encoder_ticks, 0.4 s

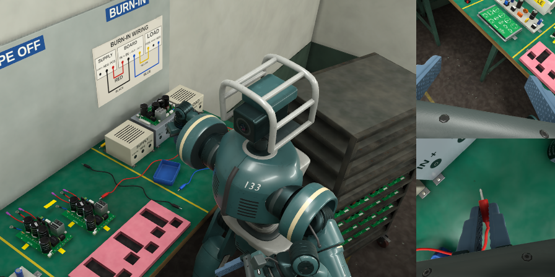R joints -51 -3 94 109 45 -89 25, -176 -578 864, -10 -26 -96, -96 27 2, 11. L joints 35 57 6 140 -95 89 18, 385 215 1185, 63 -50 -59, -62 -78 -1, 110. Torso joints 429. Base. Camera 866 571 2116, -57 -53 -62, -72 70 6
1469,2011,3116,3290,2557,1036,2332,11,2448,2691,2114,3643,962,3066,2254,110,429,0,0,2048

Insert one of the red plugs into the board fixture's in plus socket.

1475,2050,3125,3216,2638,1090,2019,0,2447,2691,2115,3642,962,3066,2253,110,429,0,0,2048
